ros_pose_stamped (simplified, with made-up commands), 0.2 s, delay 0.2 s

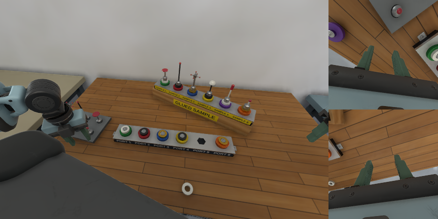R 552 -312 178, 0 -1 -100, 21 -98 1, 51. L 282 431 88, 0 -1 -100, 75 -66 1, 43. Base. Head 24 45. Camera 160 33 520, 65 29 -71, 41 -91 0
right_pose: {position: {x: 0.5516, y: -0.3124, z: 0.1780}, orientation: {x: 0.994, y: 0.107, z: -0.003, w: 0.005}}
right_gripper: {position: 0.0508}
left_pose: {position: {x: 0.2825, y: 0.4308, z: 0.0878}, orientation: {x: 0.912, y: 0.411, z: -0.003, w: 0.006}}
left_gripper: {position: 0.0430}
base: {forward: 0.0000, left: 0.0000, turn_left: 0.000}
head: {pan: 0.418, tilt: 0.786}

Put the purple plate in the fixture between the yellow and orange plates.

right_pose: {position: {x: 0.5517, y: -0.3124, z: 0.1779}, orientation: {x: 0.994, y: 0.107, z: -0.003, w: 0.005}}
left_pose: {position: {x: 0.2162, y: 0.5028, z: 0.0712}, orientation: {x: 0.912, y: 0.411, z: 0.001, w: 0.006}}
base: {forward: 0.0000, left: 0.0001, turn_left: 0.000}
